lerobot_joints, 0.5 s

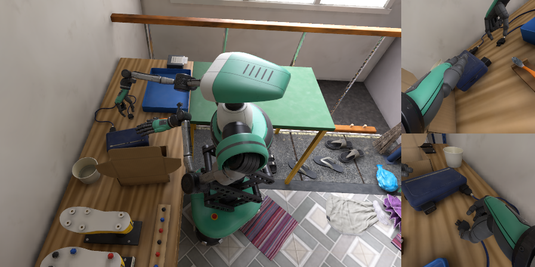R joints 57 37 -18 49 83 -89 -38, 581 -330 39, -31 38 -87, 79 62 -1, 26, tips 15 18 124, 16 76 126, 6 43 74, -10 41 66, -21 39 60. L joints 44 -1 -74 108 -17 -100 67, 411 -145 58, 28 -2 -96, -96 6 -28, 30, tips 56 -104 74, 27 -143 97, 5 -153 102, -18 -145 98, -40 -122 85. Torso joints 219. Base. Camera 282 667 1094, -9 -61 -79, -99 10 3
{"right_j1.pos": 56.9, "right_j2.pos": 37.2, "right_j3.pos": -17.9, "right_j4.pos": 48.9, "right_j5.pos": 82.9, "right_j6.pos": -89.3, "right_j7.pos": -38.5, "right_grip.pos": 27, "right_thumb_x.pos": 15.1, "right_thumb_y.pos": 18.2, "right_thumb_z.pos": 124.5, "right_index_x.pos": 15.6, "right_index_y.pos": 75.8, "right_index_z.pos": 125.9, "right_middle_x.pos": 6.0, "right_middle_y.pos": 43.3, "right_middle_z.pos": 73.8, "right_ring_x.pos": -9.7, "right_ring_y.pos": 40.8, "right_ring_z.pos": 66.3, "right_little_x.pos": -21.3, "right_little_y.pos": 38.9, "right_little_z.pos": 59.8, "left_j1.pos": 44.2, "left_j2.pos": -0.9, "left_j3.pos": -74.0, "left_j4.pos": 107.8, "left_j5.pos": -16.6, "left_j6.pos": -100.1, "left_j7.pos": 67.0, "left_grip.pos": 31, "left_thumb_x.pos": 55.6, "left_thumb_y.pos": -103.7, "left_thumb_z.pos": 74.0, "left_index_x.pos": 26.7, "left_index_y.pos": -143.5, "left_index_z.pos": 97.0, "left_middle_x.pos": 4.7, "left_middle_y.pos": -152.9, "left_middle_z.pos": 101.6, "left_ring_x.pos": -17.6, "left_ring_y.pos": -144.8, "left_ring_z.pos": 97.5, "left_little_x.pos": -40.0, "left_little_y.pos": -122.5, "left_little_z.pos": 84.7, "t1.pos": 219.3, "forward.pos": 0.0, "left.pos": 0.0, "turn_left.pos": 0.0}

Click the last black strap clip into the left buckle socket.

{"right_j1.pos": 51.3, "right_j2.pos": 38.9, "right_j3.pos": -15.3, "right_j4.pos": 55.7, "right_j5.pos": 83.6, "right_j6.pos": -85.7, "right_j7.pos": -32.4, "right_grip.pos": 27, "right_thumb_x.pos": 15.0, "right_thumb_y.pos": 18.2, "right_thumb_z.pos": 124.4, "right_index_x.pos": 15.1, "right_index_y.pos": 75.8, "right_index_z.pos": 125.8, "right_middle_x.pos": 5.7, "right_middle_y.pos": 43.4, "right_middle_z.pos": 73.8, "right_ring_x.pos": -9.8, "right_ring_y.pos": 40.8, "right_ring_z.pos": 65.7, "right_little_x.pos": -21.1, "right_little_y.pos": 38.9, "right_little_z.pos": 59.9, "left_j1.pos": 44.2, "left_j2.pos": -0.9, "left_j3.pos": -74.0, "left_j4.pos": 107.7, "left_j5.pos": -16.6, "left_j6.pos": -100.1, "left_j7.pos": 67.0, "left_grip.pos": 31, "left_thumb_x.pos": 56.2, "left_thumb_y.pos": -103.5, "left_thumb_z.pos": 74.0, "left_index_x.pos": 26.7, "left_index_y.pos": -143.5, "left_index_z.pos": 96.9, "left_middle_x.pos": 4.6, "left_middle_y.pos": -152.7, "left_middle_z.pos": 102.4, "left_ring_x.pos": -17.5, "left_ring_y.pos": -144.3, "left_ring_z.pos": 97.7, "left_little_x.pos": -39.9, "left_little_y.pos": -121.8, "left_little_z.pos": 85.5, "t1.pos": 219.4, "forward.pos": -0.1, "left.pos": 0.0, "turn_left.pos": 0.0}
